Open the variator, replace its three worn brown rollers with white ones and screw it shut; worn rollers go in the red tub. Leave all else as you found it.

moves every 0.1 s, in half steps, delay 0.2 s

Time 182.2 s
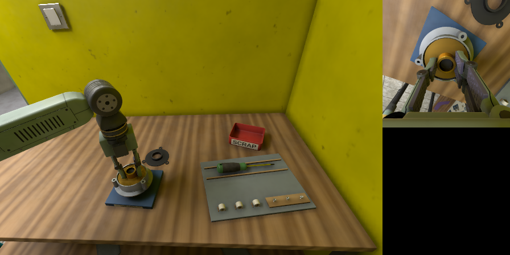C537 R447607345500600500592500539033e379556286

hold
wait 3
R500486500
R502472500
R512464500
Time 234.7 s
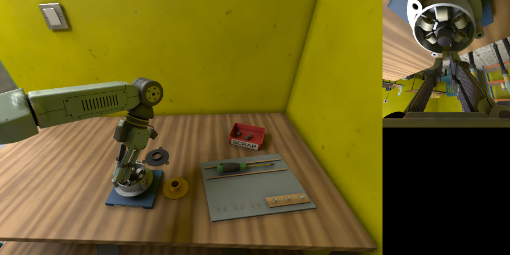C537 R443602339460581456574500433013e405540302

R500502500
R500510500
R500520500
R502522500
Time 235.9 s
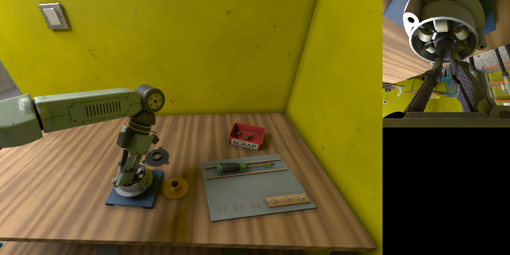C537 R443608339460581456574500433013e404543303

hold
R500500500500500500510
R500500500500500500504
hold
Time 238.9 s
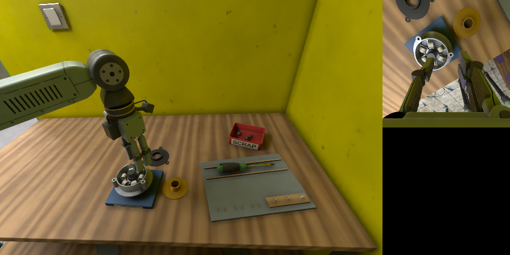C537 R462592342500600500577500436046e390543292

R555576505
R539564503502498498500
R520546501
R508532501
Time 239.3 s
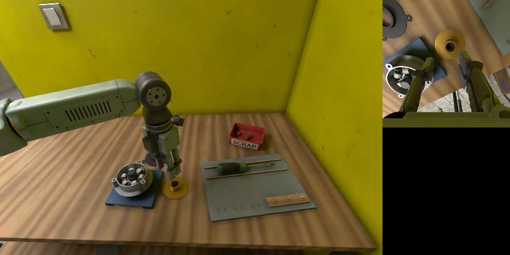C537 R478607343499600499579500439046e398548302

R500516500500500500500
hold
hold
R498516500
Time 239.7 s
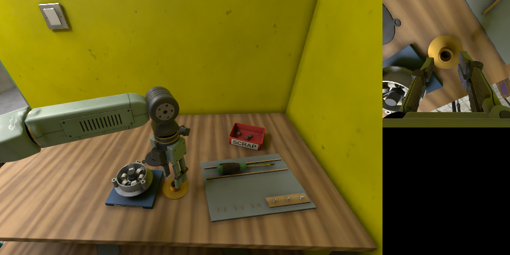C537 R480613343500600500580500440046e399550303

R500534500
R500538500
R500534500
R500526500
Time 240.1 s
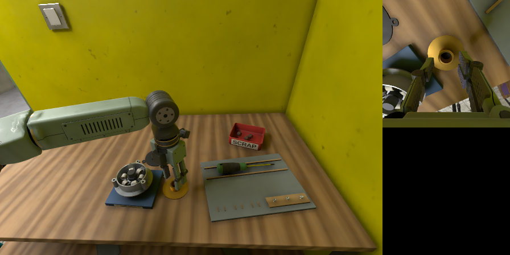C537 R480619343500600500580500439046e399552303

R500520500
R500510500
R498504500
hold
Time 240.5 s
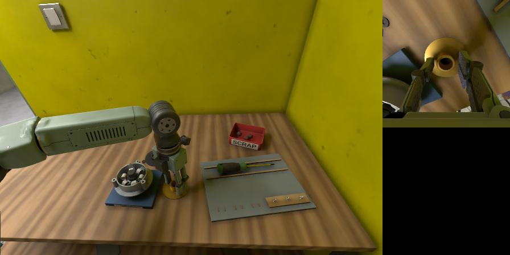C537 R480623343500600500580500440046e398554304

hold
R500500500500500500482
hold
hold
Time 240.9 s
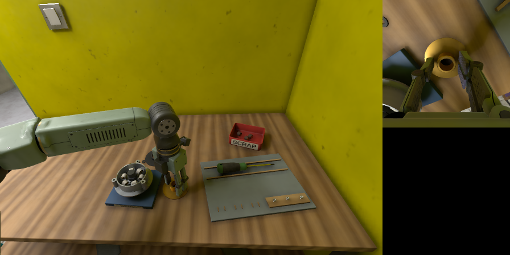C537 R479623343500600500580500439044e398555304

hold
hold
hold
R500500500500500500493
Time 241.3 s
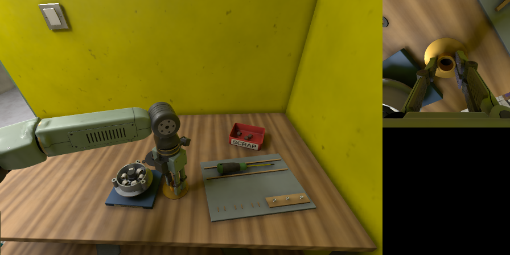C537 R479623343500600500580500439033e398555304

R500500500500500500504
hold
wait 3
R500480500
R498458500
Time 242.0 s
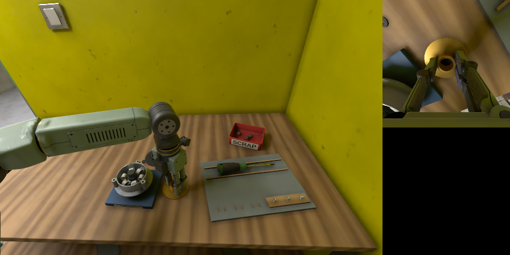C537 R479623343500600500580500439033e398555304

R488434502
R478420501
R460418502
R444426502
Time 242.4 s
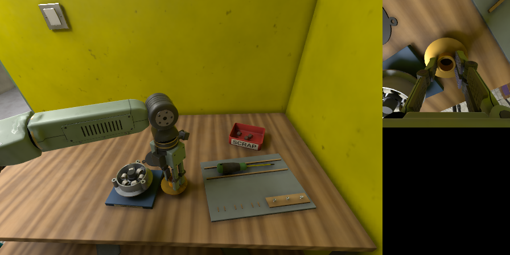C537 R478613343500600500580500439033e397549301

R424452504
R410478506
R410496504
R416500504
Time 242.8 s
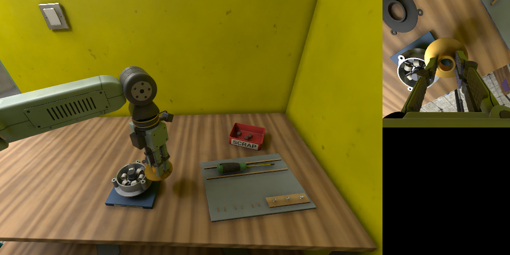C537 R464600344500600500580500439033e388546291

R438508503
R464514503
R484510502
hold
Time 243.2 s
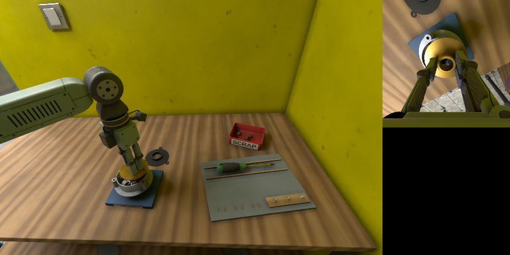C537 R448601345500600500580500439033e381548284

hold
hold
R500510498
R500518498
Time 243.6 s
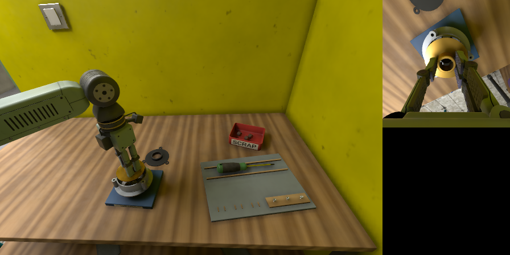C537 R447601345500600500580500439033e381548284

R500518498
R500514500
R500514500
R500514500
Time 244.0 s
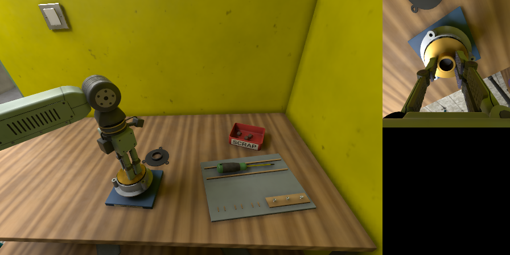C537 R447606345500600500580500439033e380550284

R500510500
hold
hold
R500500500
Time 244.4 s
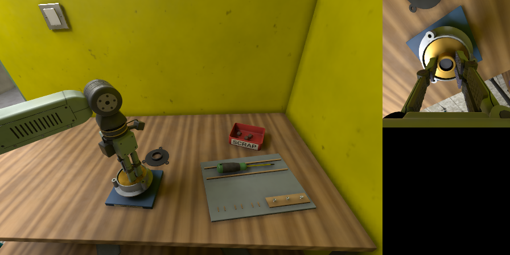C537 R447607345500600500580500439033e380551284

hold
hold
hold
R500500500500500500513
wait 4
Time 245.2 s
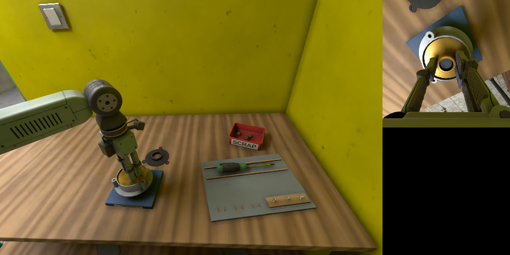C537 R447607345500600500580500439039e380551284

hold
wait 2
R500480500500500500508
R501460504
R507448523
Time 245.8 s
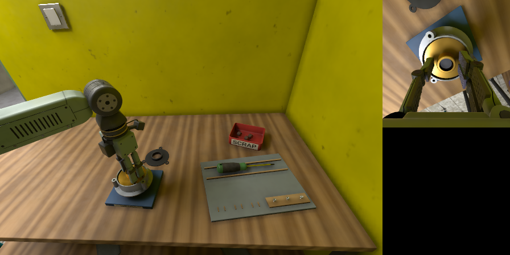C537 R447607345500600500580500439046e380550284

R517452550
R530474583
R537504604
R539536608
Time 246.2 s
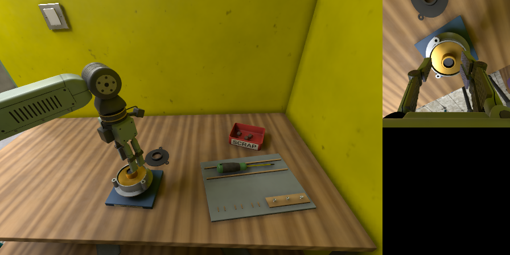C537 R450596355500600500580500439054e388546291

R534558598
R527564579
R518558554
R510548529
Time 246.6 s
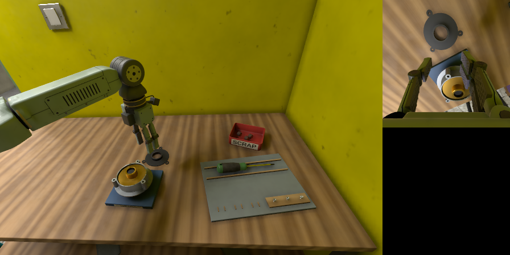C537 R458606375500600499580499439054e402553306

R503534510
R500518502
R500506500
hold
